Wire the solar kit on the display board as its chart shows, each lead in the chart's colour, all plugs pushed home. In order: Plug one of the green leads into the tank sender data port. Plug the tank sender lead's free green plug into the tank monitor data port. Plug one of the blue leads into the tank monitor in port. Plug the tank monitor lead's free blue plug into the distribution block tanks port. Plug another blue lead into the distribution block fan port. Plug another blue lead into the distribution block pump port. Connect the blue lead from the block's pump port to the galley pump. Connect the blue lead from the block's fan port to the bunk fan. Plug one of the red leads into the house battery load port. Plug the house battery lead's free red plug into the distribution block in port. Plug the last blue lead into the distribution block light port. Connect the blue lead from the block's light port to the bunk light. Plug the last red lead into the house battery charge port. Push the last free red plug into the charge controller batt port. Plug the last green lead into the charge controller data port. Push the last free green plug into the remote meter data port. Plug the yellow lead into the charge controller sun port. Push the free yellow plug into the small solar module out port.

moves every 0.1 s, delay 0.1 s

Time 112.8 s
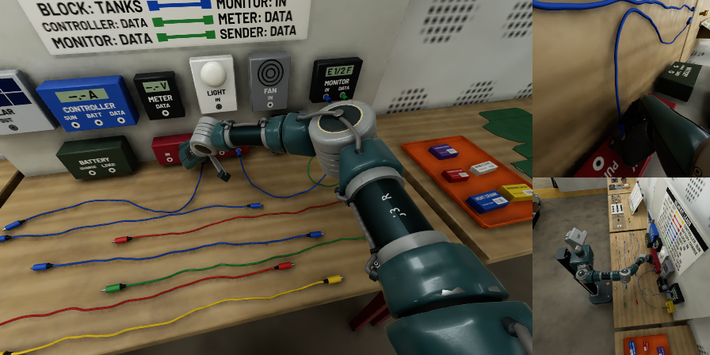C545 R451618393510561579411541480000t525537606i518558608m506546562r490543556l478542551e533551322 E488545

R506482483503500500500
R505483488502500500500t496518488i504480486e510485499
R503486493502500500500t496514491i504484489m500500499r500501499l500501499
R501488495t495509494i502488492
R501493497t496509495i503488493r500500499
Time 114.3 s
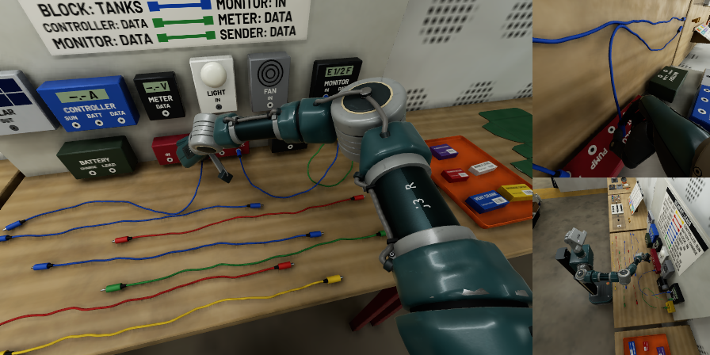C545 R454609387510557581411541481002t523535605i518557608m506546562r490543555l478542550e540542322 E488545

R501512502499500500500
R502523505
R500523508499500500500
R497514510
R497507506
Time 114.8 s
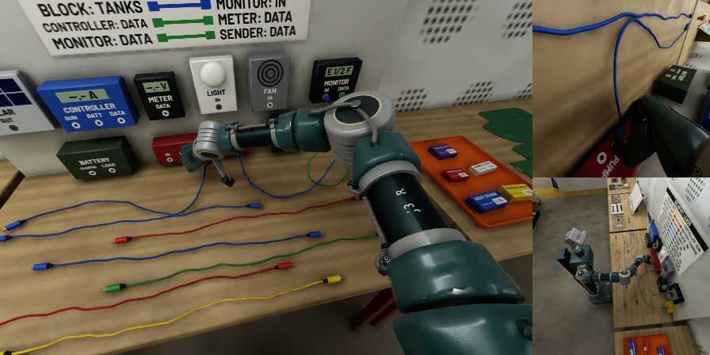C545 R454617390510559580411541481002t523535605i518557608m506546562r490543555l478542550e538547323 E488545

R498502501
R500500499
R500500499
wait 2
R497500499498497500500
R495500499497495499500
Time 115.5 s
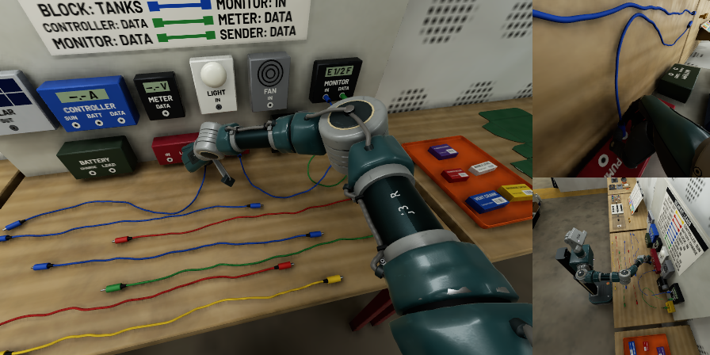C545 R454618392509559580411541481002t523535605i518557608m506546562r490543555l478542550e537549323 E488545

R495500499498496499500
R497500498499498500500
hold
R500499499
hold
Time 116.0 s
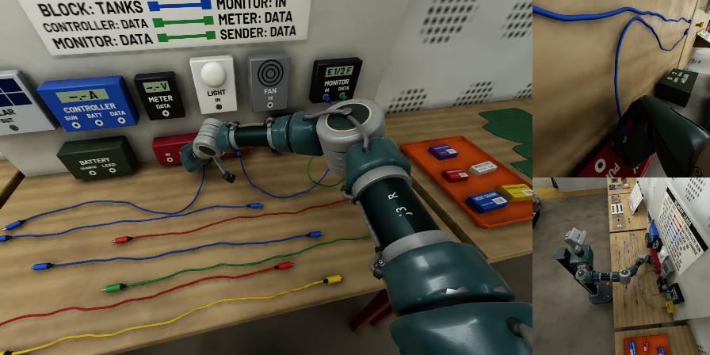C545 R452618392505561579412540475002t523535605i518557608m506546562r490543555l478542550e536550323 E488545

hold
hold
R498500500
R497501502
R496501503
R496501503
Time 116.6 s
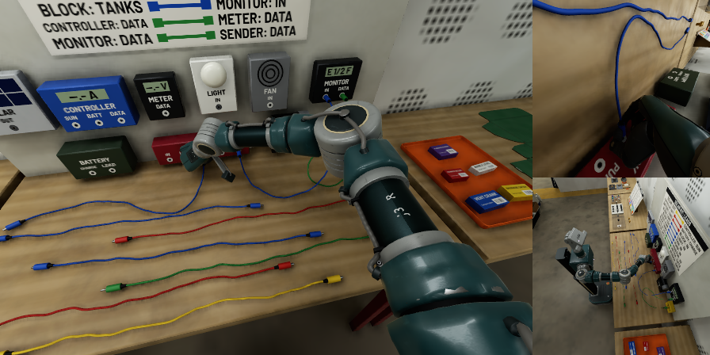C545 R451619393505561579412540475002t523535605i518557608m506546562r490543555l478542550e535551323 E488545

R498500502
R500499501
R501498502t500512495i502489494l500499500
R501497502t499510496i502490494
R502496501t500511496
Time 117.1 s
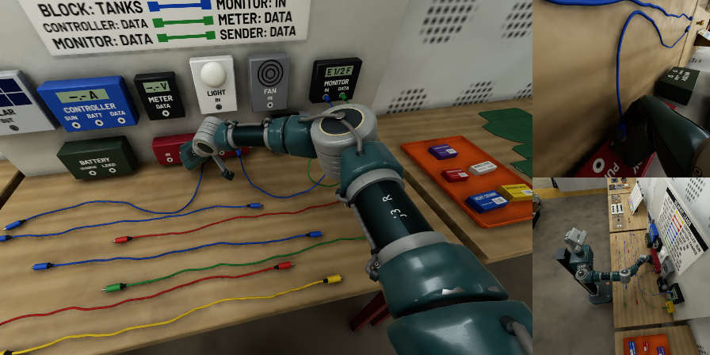C545 R451619394505561579412540475001t524536605i518557608m506546562r490543555l478542550e534552323 E488545

R502496501t500513494i503487492
R502497501t500516492i504484490
Rt500517490i504482489
R501498502t500519488i505480487
R501498503t500521486i505478484
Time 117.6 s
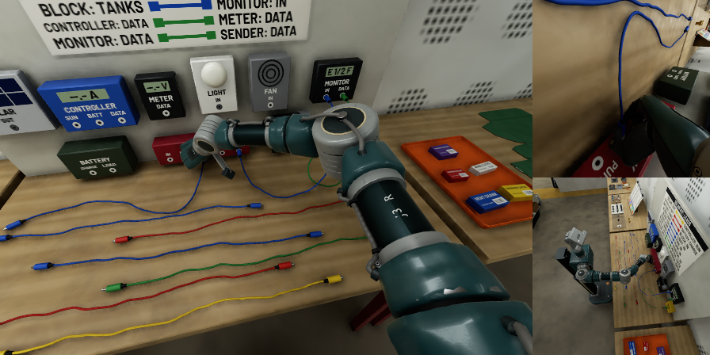C545 R451618394505562579412540474000t525537605i518558608m506546562r490543555l478542550e534552323 E488545

R501498505e495500500
R501498506t499520488i505478485
R501498507
R501498508
R501498509
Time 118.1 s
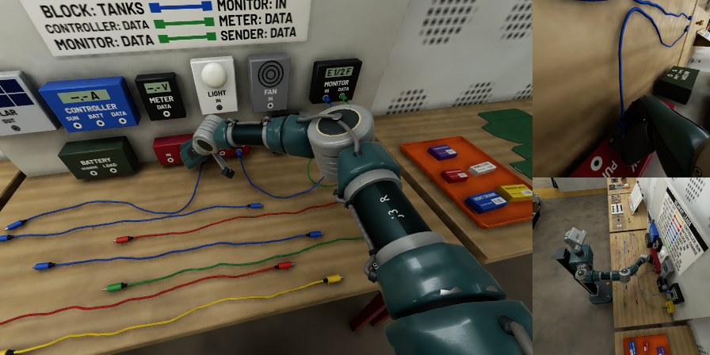C545 R451619396505562579412540474000t528539604i518558607m506546562r490543555l478542550e533552323 E488545

R501497509
Rt496517491
R503499508
R503499509
R502498510t492517489i505478484
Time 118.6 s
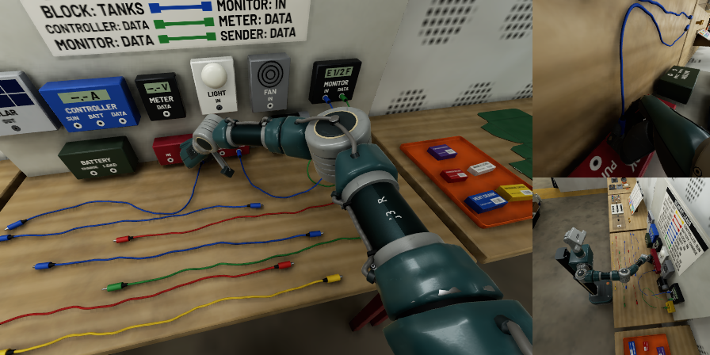C545 R450619397505562579412540474000t529540603i518558607m506546562r490543555l478542550e532553323 E488545

hold
hold
hold
Rt494513492i504481488m500500501
hold
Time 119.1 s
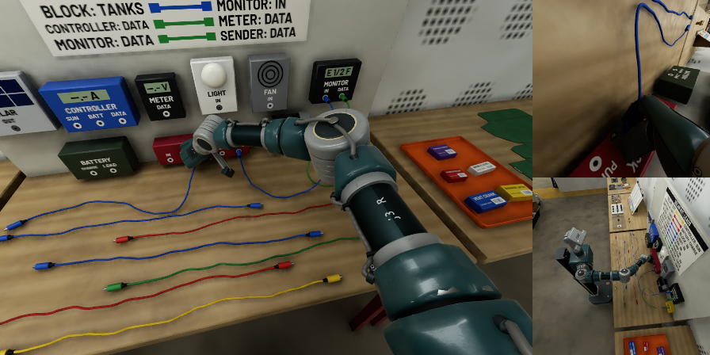C545 R450619397504561579412540473000t527546601i520552605m506545561r490543555l478541550e531554323 E488545

R503496506t494513491i504480487r500500501
R504496503t495514490i505479485
R505496500
R505496496t495515489i505479484
R505495494
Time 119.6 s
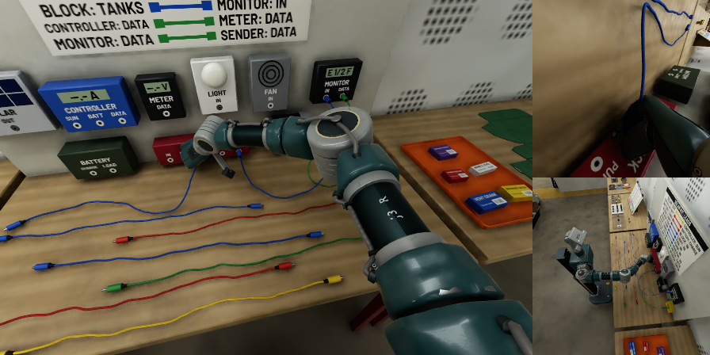C545 R451619396505561579412540474000t527548601i519550607m506545561r490543556l478541550e533553323 E488545

Rt495515490i505479483
Ri505479482
Rt495511494
Ri506480481
Rt495511493
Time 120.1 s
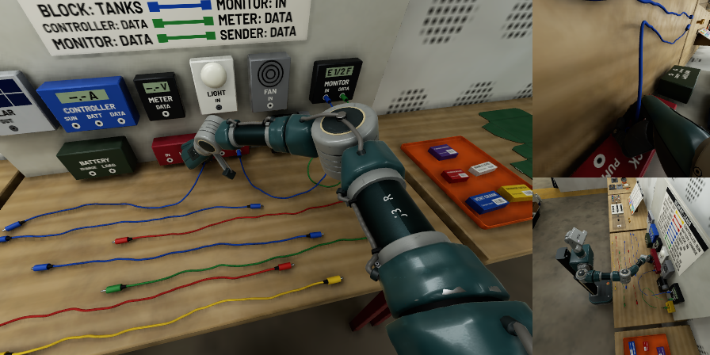C545 R452619395505561579412540475000t528553599i520548608m506546562r490543556l478541550e534552322 E488545

Ri506480480
Rt495512492
R500497495
R501496491501501500500
R502495486502502500500
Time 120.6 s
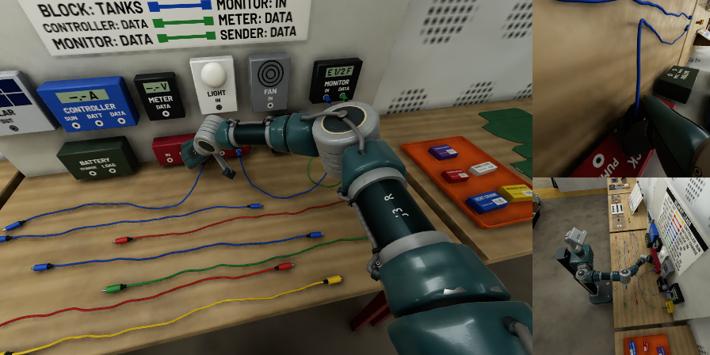C545 R452618394505561579412540475000t528555599i520546607m506546562r490543556l478541550e535551322 E488545

R502494483502502500500t494507496i505483484r500501499e506485499
R502489483502502500500t493504499i504486488m501499499r499501498l500501499
R502484485502502500500t492500502i503490491
R502484488501502500500t492501501m500499500
R501487492501502500500t492502500i503489489m500499501r500500501l501500501
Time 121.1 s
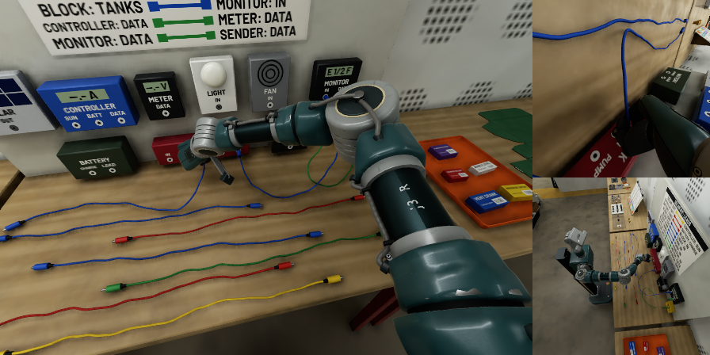C545 R453611387508558581411541480000t528554599i520546608m507546561r489544555l478542549e538543323 E488545

R500491495t493505498i504487487m500499502
R500495497t493507497i504485485
Rt494508495i505483483
Rt494507496i505484484
R499498496t494505497i504486486
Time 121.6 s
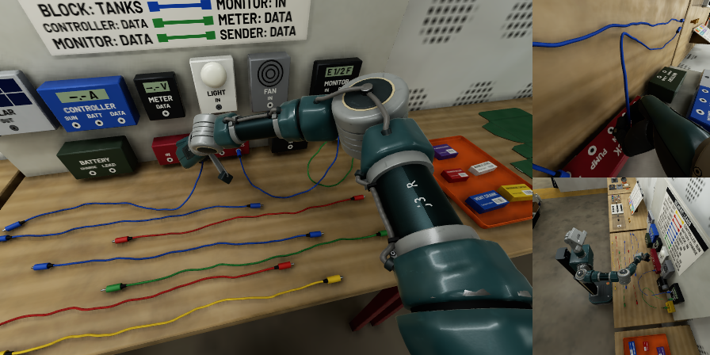C545 R454608386509557581411541481000t528555599i520546608m506546561r490544556l478542550e540541322 E488545

R500492488t492497502i502495492m500498503r500498502l501499502
R500486478t493483507i499511499m500498508r501496504l501497506
R502480469t490474508i497521501m500497509r500498506l501498505
R505478462t490471509i497519500m500499510r500499504l500499503
R508476460t492476507m500500506r500500503l500500502e516480495
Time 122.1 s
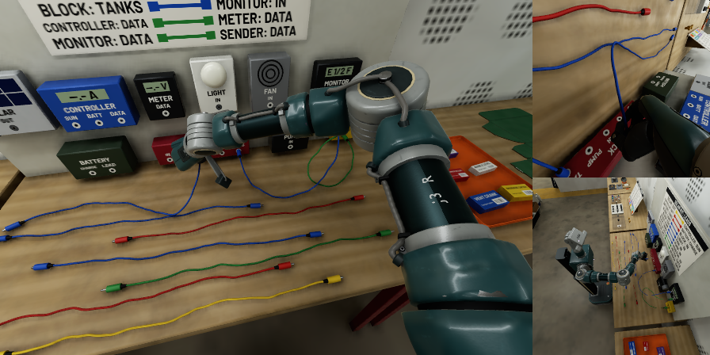C545 R454602376509557582411541481000t522538604i518561608m506543570r490541561l479540556e544536322 E488545

R509477460t497493501r500500502e515480494
R509478460t499500499i500501500r500500502l500500502e514480493
R510480462r500500502l500500502
R509482468r500500502
R507487475r500500502
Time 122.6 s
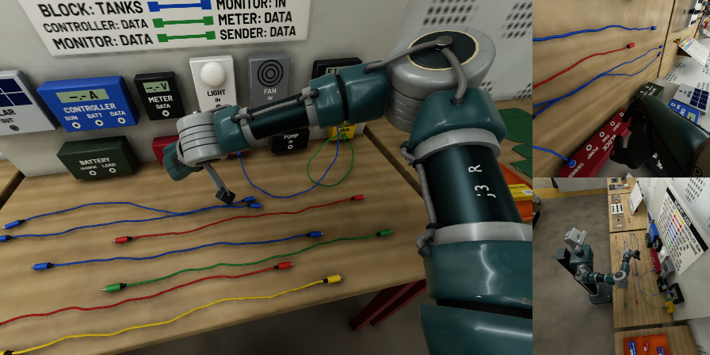C545 R459591357509557582410540481015t517526606i517567607m506543574r490540564l478540558e552526318 E488545

R503493486l501499501
hold
hold
hold
hold
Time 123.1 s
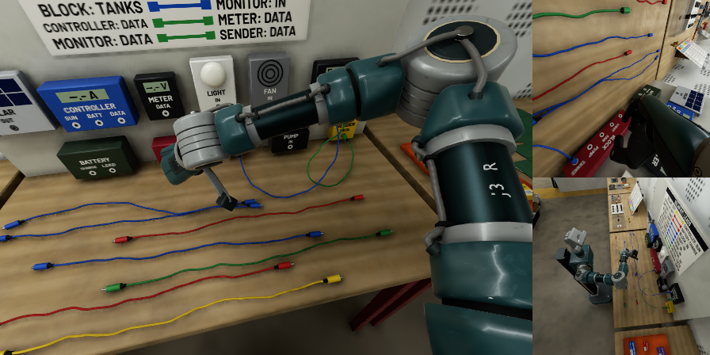C545 R461588351509557581411541481014t517526606i517567607m506543574r490540566l479539560e554523317 E488545

hold
R498500499500501500500
R496501499499503502500
R494503498498506504500
R491504498496508506500
R488506498495511508500
R485507498494514510500
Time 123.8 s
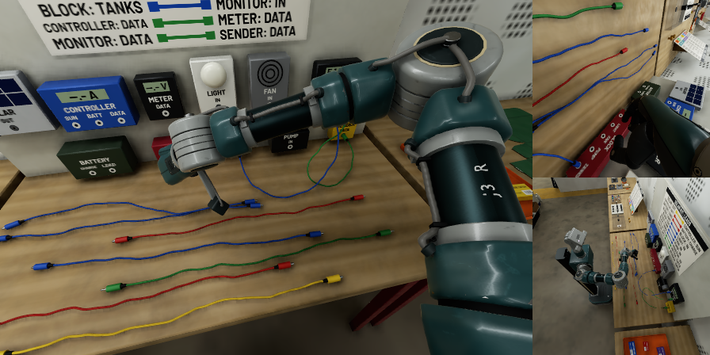C545 R459589351512561578407535487014t517526606i517567607m506543574r490540566l479539560e552525318 E488545

R482509497493517512500
R480509497492519514500
R478510496491521517500
R476511495489523519500
R475512495488525520500
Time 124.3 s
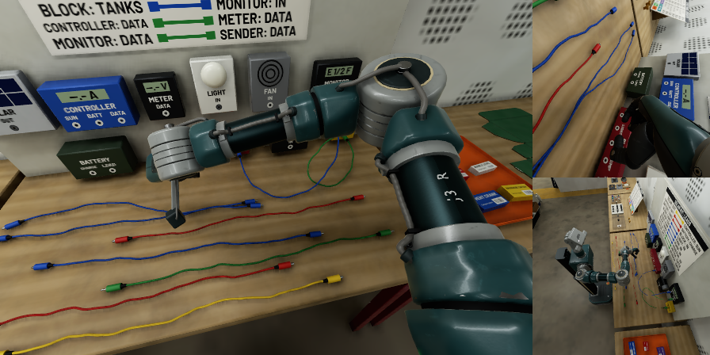C545 R450595349518575563402512515014t517526606i517567607m506543574r490540566l479539560e544535321 E488545

R473511495488527522500
R473511495488528523500
R474511495487529524500
R475511495486530525500
R476510496486530525500
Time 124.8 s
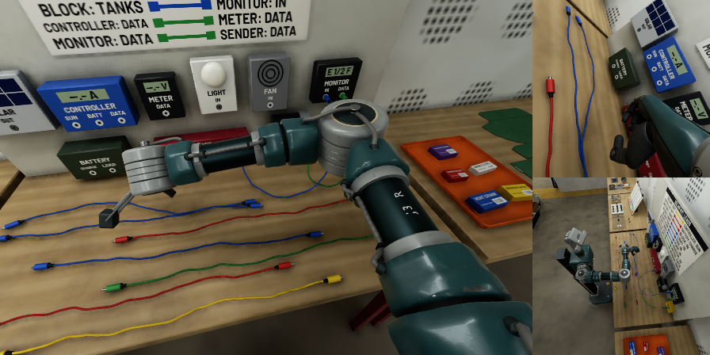C545 R436602346508593535423483561014t517526606i517567607m506543574r490540566l479539560e534552323 E488545

R478510497487530524500
R481510498488530523500
R484510498488529522500
R487509499489527521500
R489509500490525519500
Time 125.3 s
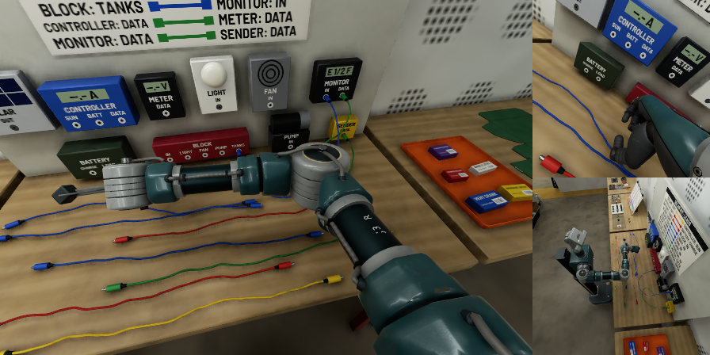C545 R424608345479597515476480595014t517526606i517567607m506543574r490540566l479539560e524569320 E488545

R492509500491523516500
R494508499492521514500
R496507500494518512500
R498505499496513509500
R499504499497509506500
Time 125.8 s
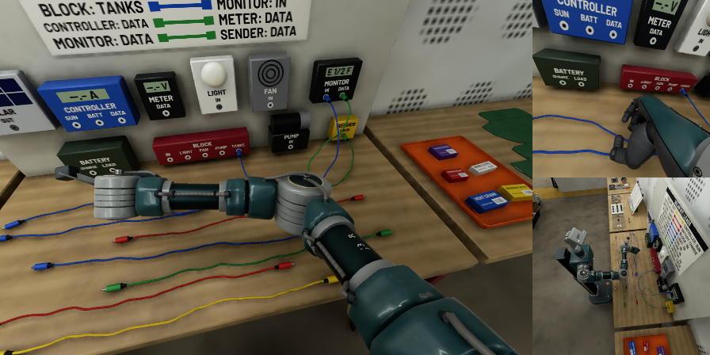C545 R420612345456589513520496598014t517526606i517567607m506543574r490540566l479539560e518581315 E488545

R499502499498506503500
hold
hold
hold
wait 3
R501499500
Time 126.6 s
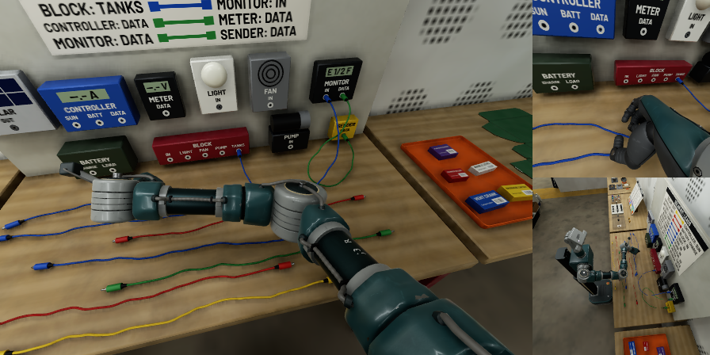C545 R419613345453587515530500596014t517526606i517567607m506543574r490540566l479539560e517583313 E488545

hold
hold
hold
R499505502e501496502
R498511505e500492503
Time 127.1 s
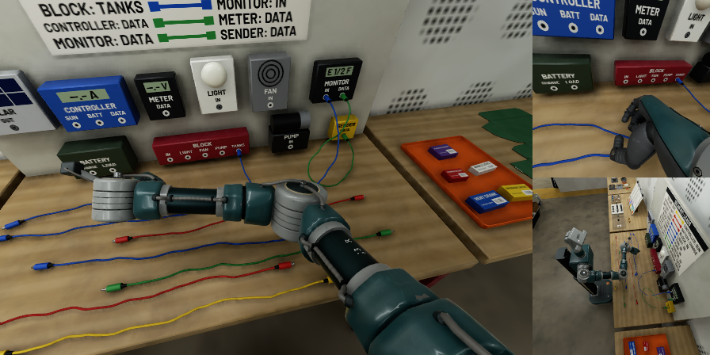C545 R419613345453587515530500596014t517526606i517567607m506543574r490540566l479539560e517583313 E488545

R498516506e500491503
R499518503e500492503
R500516501e500498501
R500512500e500503499
R500508499e500504498
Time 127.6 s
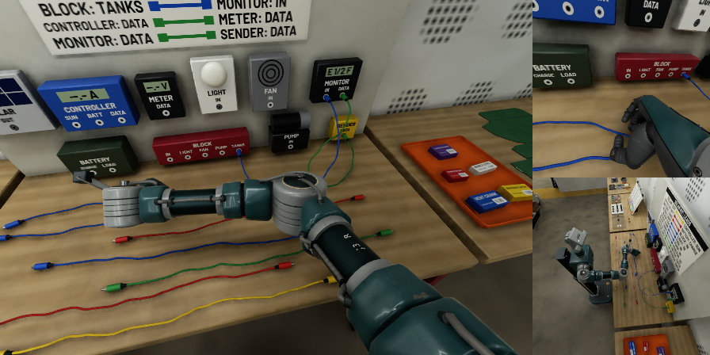C545 R419621348453587515530500596014t517526606i517567607m506543574r490540566l479539560e517580315 E488545

R500505499e500502499
hold
R500501499
hold
hold
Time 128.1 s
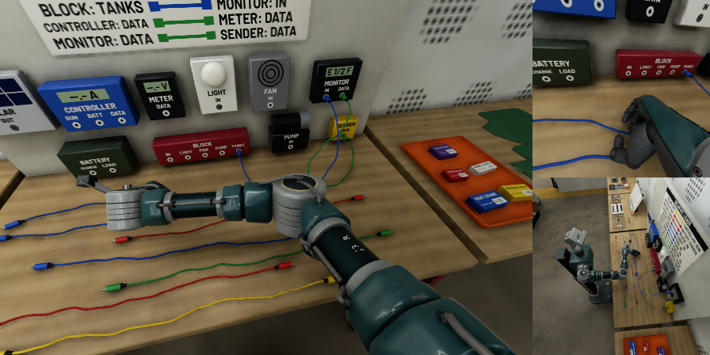C545 R419624348453587515530500596014t517526606i517567607m506543574r490540566l479539560e517581314 E488545

hold
R500500499
R500501499
R500503499
R499504499
R499504499
R500504499
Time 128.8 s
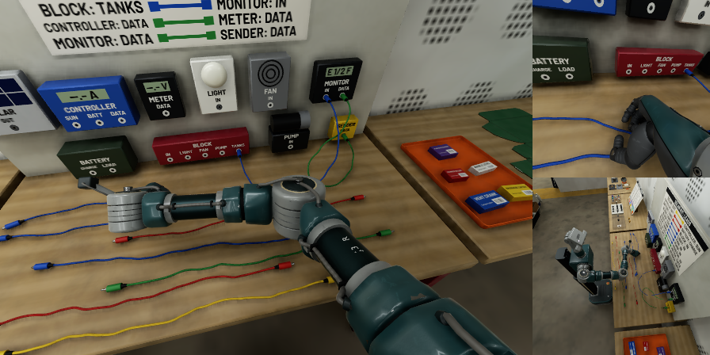C545 R418625348453587515530500596014t517526606i517567607m506543574r490540566l479539560e517582314 E488545

R501504499
R500504499
R500504499
R500504499
R500505499
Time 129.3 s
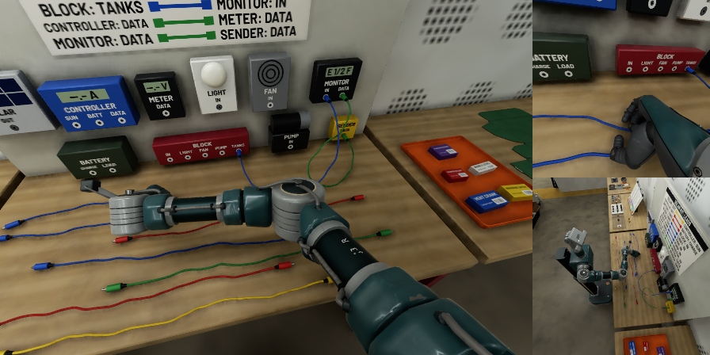C545 R419627348452587515529500596014t517526606i517567607m506543574r490540566l479539560e517583314 E488545

R500500499
hold
hold
hold
hold
Rt499500501
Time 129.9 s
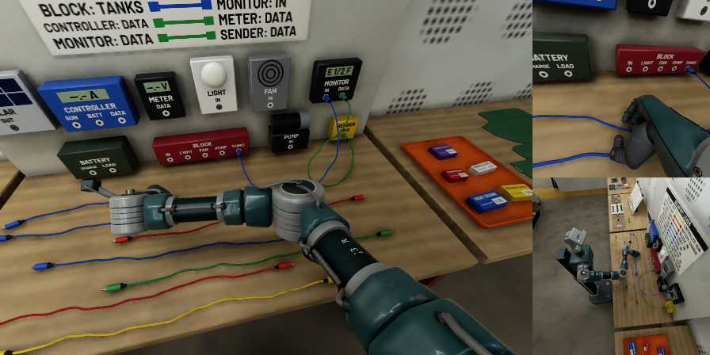C545 R419627348453587514529500596014t518526606i517567607m506543574r490540566l479539560e517583314 E488545

hold
Rt500502500i500498500
Rt500505500i500495500
hold
Ri501495500
Ri501495500
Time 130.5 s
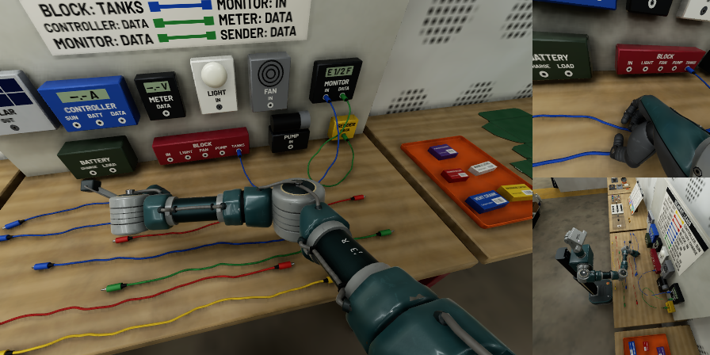C545 R419627348453587514529500596010t518529607i518564608m506543574r490540566l479539560e517583314 E488545

Rt499503499i500495500
Rt499503499i500495500
R500500499t499504500i500495500
Rt500504500i501495500
Rt500504500i501495500
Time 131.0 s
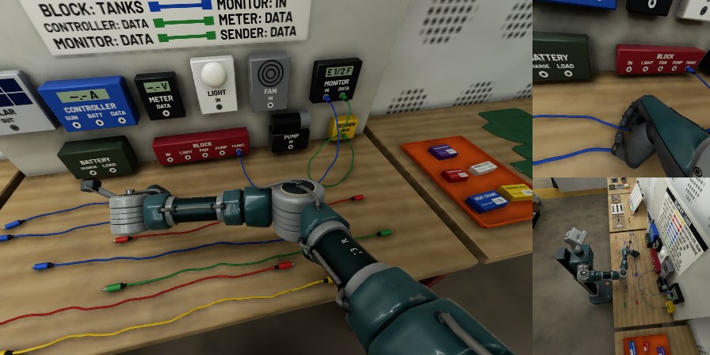C545 R419627348453587515530500596002t518533606i519556608m506543574r490540566l479539560e517583314 E488545

Rt500504500i501495500
Ri500495499
Rt499503500i500496499
Rt499504500
Rt500505499
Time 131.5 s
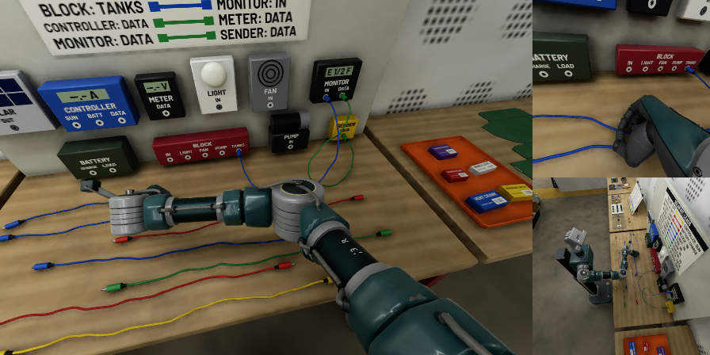C545 R419627348453587515530500596000t518537607i519550608m506543574r490540566l479539560e517583314 E488545

Rt500504498i501496497
Rt501513491i503487490m500500498r500500498l500501498
Rt503522485i505480483m500500497r500500497l500500497
Rt504525481i506478479m500500497r500500497l501500497
R499496501i506478480m500500497r500500497l501500497
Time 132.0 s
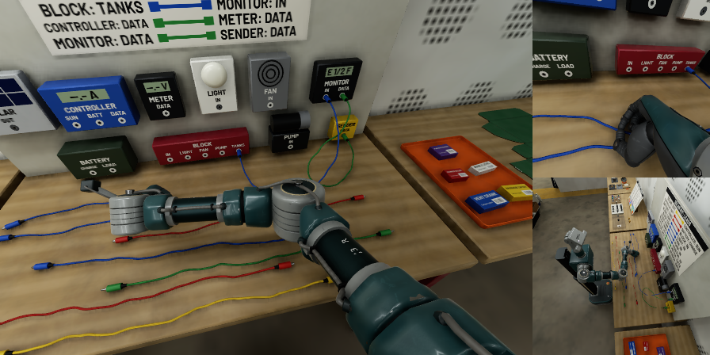C545 R419627348453587515530500596000t518538607i519550608m506544572r490540564l479539558e517583314 E488545

R497491504500499500500t503524482i505479481m500500497r500500497
R493489511500495501500t502520486i504482485m500500497r500500497l500500498
R490492518500490501500t502516489i504485488m500500497r500500497l500500498
R489496522500486500500t501513492i502488491m500500497l500500498
R489499522500484500500t501515491i503487490m500500497r500501497l500501498
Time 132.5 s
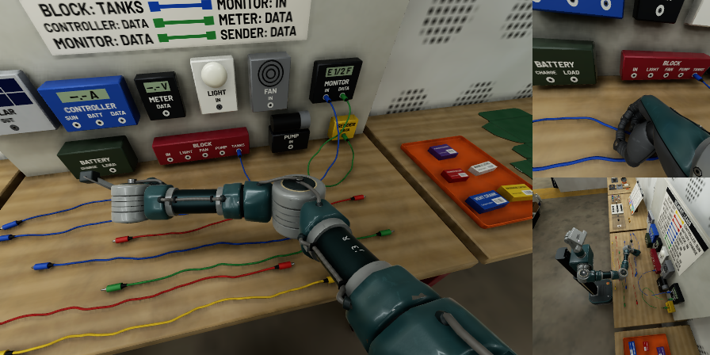C545 R417624351451587512525500597000t518538607i519550608m507544568r490540560l479539554e517581314 E488545

R489500522501484500500t502517489i504484488m500500497l500501498e499492502
R489500521501484501500t502520487i504482485e496491502
R490500518501485501500t503522485i505481483m500501498r499501499l500501499
R492500515500488501500t503524483i505479481
R495499508t504526480i506477478r500501499l500501499
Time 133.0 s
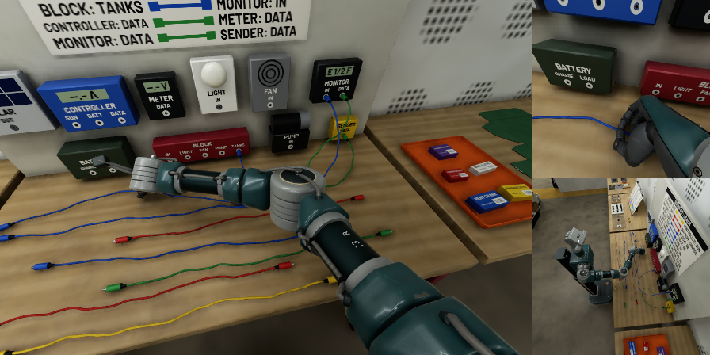C545 R410624364450587497494500600000t518538607i519550609m507544563r490541557l479541551e516577315 E488545

R498499502501498500500t504524482i506478480r500502499
Rt503521485i505481484m500501499l500501499
Rt502517489i504485488m500501498r500501498
Rt501514491i503487490r500501499
Rm500500501
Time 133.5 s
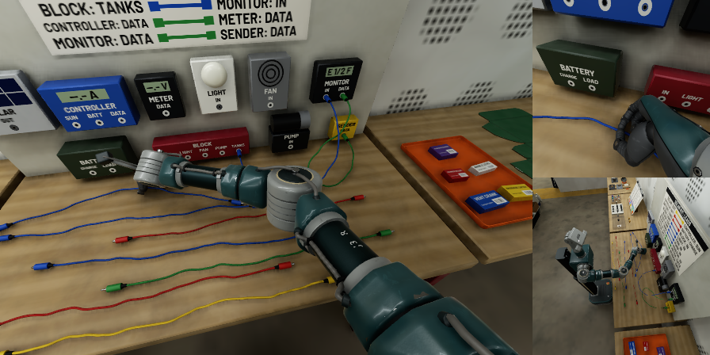C545 R409624366451587494488500599000t518538608i519550609m507545562r490543556l478542550e514576315 E488545

R498499498500504502500
R496499498501508505500r500500501l500500501
R494499497501512507500
R494500498501515508500
R493499498502516509500
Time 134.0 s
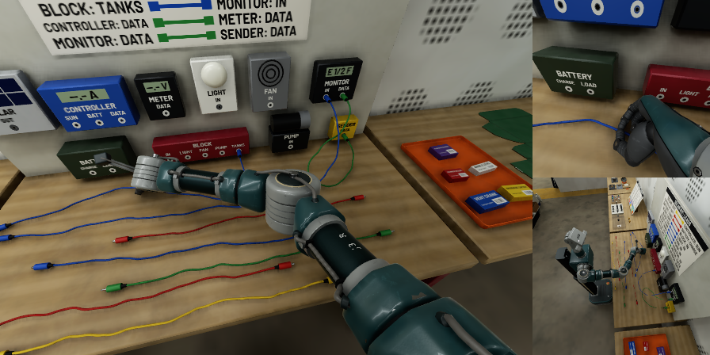C545 R407624366445583500499499600000t518538608i519550609m507546562r490544556l478542551e513578314 E488545

R492499498502516509500
R491499497502517509500t501515490i503486489
R491499498502517509500e481505489
R492499498502516509500t502516489i504485488
R492498498502516509500t501514491i503487490
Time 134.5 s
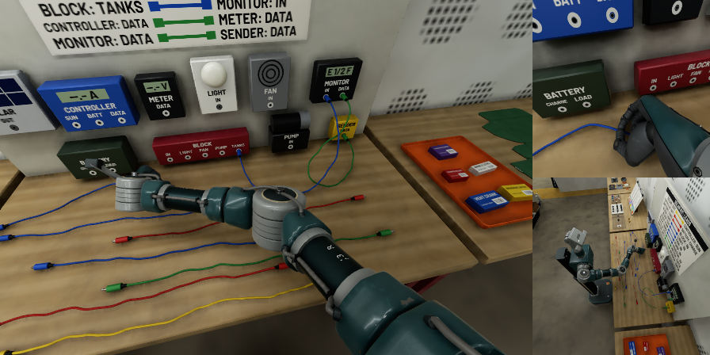C545 R403623366435573521529498596000t518538608i519550609m507546562r490544556l478542551e507584309 E488545

R490499498502514507500
R488498498502510505500
R488497499501506503500
R490497500
R494498500
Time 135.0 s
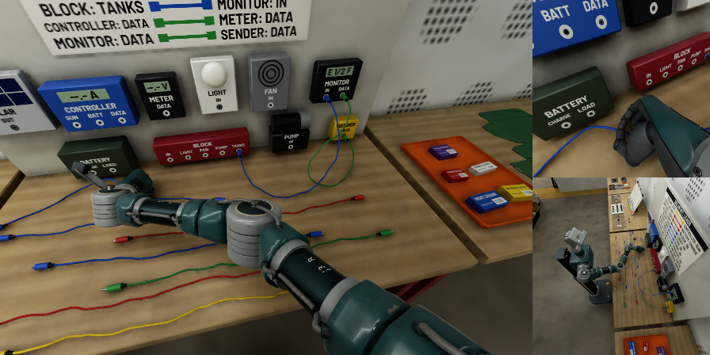C545 R397622367433564537548500588000t518538608i519550609m507546562r490544556l478542551e496584302 E488545

R499499499
hold
hold
hold
hold
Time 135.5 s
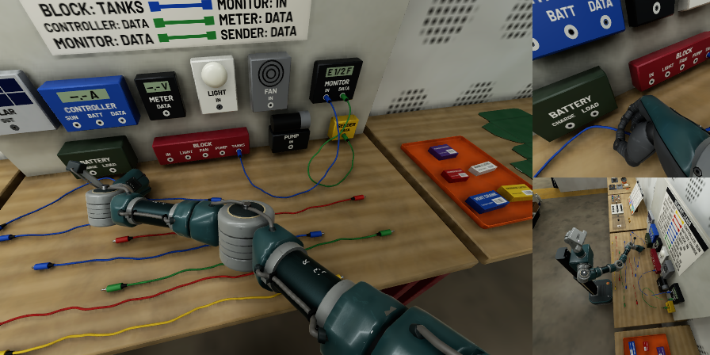C545 R396622367433564537549500587000t518538608i519550609m507546562r490544556l478542551e494584301 E488545

R501503499t501512492i502489491m500499501r500499500l501499501
R501507499t501504496i501499496m500499504r500499502l501498502
R500508499t500493499i499512498m500499508r500499505l501498506
R500508499t499488500i497516499m500499510r500498506l500498507
R500509500t499487502i497515501r500499504l500499507
